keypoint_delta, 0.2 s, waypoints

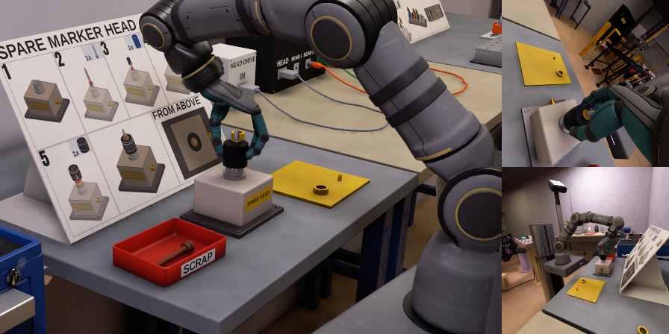R 0 425 1190, 0 100 0, 100 0 -3, 31, tips 13 16 104, 20 60 105, 5 59 105. Base. Camera 536, 2 36 93, 100 -5 0

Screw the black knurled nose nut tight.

R500500500514501499486501503t502509499i499495499m500496500 B500500500
